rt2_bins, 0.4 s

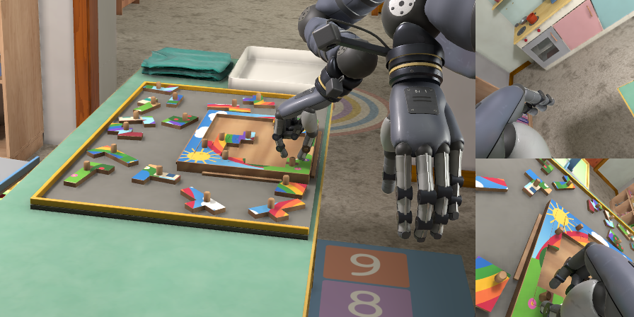R 311 -178 58, -4 -4 -100, 87 -49 -1, 8, tips 15 32 124, 15 65 126, 6 43 70, -10 40 63, -21 39 57. L 359 430 231, 0 0 -100, -17 -99 0, 96, tips 15 12 123, 21 -106 124, 4 -106 125, -13 -107 122, -28 -104 102. Base. Camera 707 1185 595, -19 -91 -37, -98 19 5

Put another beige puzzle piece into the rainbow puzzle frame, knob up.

0 165 127 143 130 127 121 211 128 126 128 128 129 128 128 128 130 128 128 130 128 128 129 128 128 128 128 128 128 0 128 128 128 128 128 128 128 128 128 128 128 128 128 128 128 128 128 128
